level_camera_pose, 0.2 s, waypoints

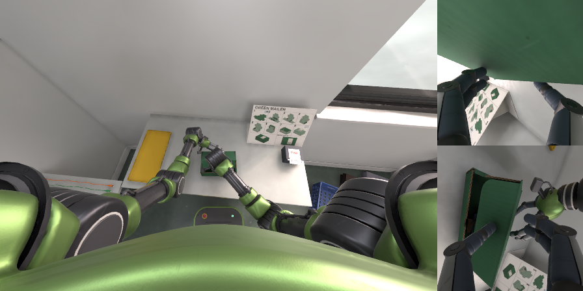R -33 819 331, -20 79 57, -35 -61 71, 47, tips 0 -33 145, 12 31 146, -12 31 146. L -10 904 435, 75 63 -22, -50 75 43, 80, tips 0 50 145, 12 -47 147, -12 -48 147. Base. Head 0 62. Camera 1007, 0 88 47, 100 0 0
R492705333480579557465439571047t500500500i500500500m500500500 L497726359575563478450575543080t500500500i500500500m500500500 B500500500 E500500

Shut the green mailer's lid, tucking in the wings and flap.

R492706336480579558465439571053t500497501i500502501m500502501 L497726358574563478450575543080i500499500
